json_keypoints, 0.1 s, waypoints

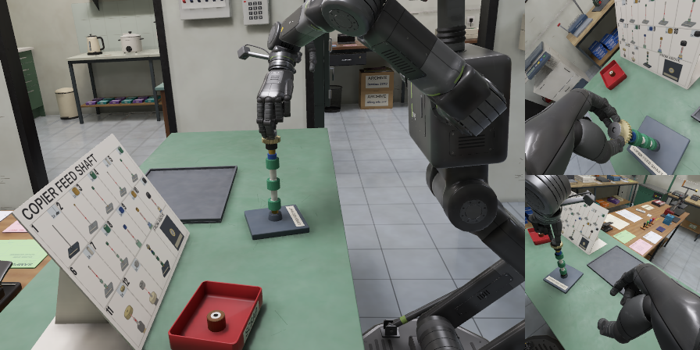R 377 -195 336, -17 39 -91, 92 40 0, 26, tips 15 18 124, 15 75 125, 6 44 74, -10 40 66, -21 39 59. L 452 126 244, 0 0 -100, -23 -97 0, 21, tips 16 -29 124, 23 -66 126, 6 -66 126, -10 -40 62, -21 -39 56. Base. Camera 364 1199 540, 10 -93 -35, -99 -8 -6
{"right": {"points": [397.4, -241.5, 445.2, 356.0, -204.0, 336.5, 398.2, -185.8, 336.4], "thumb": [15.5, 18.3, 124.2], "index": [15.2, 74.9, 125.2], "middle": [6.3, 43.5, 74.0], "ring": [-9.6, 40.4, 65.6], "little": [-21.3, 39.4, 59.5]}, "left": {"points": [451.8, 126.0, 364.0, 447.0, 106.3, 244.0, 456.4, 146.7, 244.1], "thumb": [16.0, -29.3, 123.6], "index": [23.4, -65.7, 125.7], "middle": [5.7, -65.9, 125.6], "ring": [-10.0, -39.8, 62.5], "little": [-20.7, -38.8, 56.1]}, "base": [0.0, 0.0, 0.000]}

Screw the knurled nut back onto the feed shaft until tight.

{"right": {"points": [396.3, -241.5, 445.5, 355.3, -204.2, 336.6, 397.8, -186.0, 336.7], "thumb": [15.6, 18.4, 124.3], "index": [15.2, 74.6, 125.2], "middle": [6.3, 44.0, 73.2], "ring": [-9.7, 40.2, 65.4], "little": [-21.3, 39.6, 59.5]}, "left": {"points": [451.3, 127.1, 363.9, 439.6, 119.0, 244.0, 462.3, 134.9, 243.9], "thumb": [15.8, -36.7, 122.0], "index": [22.9, -60.0, 123.6], "middle": [5.6, -60.2, 123.6], "ring": [-9.9, -40.3, 58.5], "little": [-20.7, -39.6, 52.4]}, "base": [0.4, -0.7, -0.001]}
